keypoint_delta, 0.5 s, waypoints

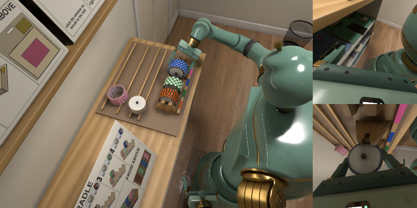R 98 845 711, -49 71 -51, 87 39 -29, 93. L 172 1027 206, -4 47 88, 100 4 2, 110. Camera 1823, -1 86 51, 100 1 0

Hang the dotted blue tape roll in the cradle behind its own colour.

R500508500509503498492495504 L500499500
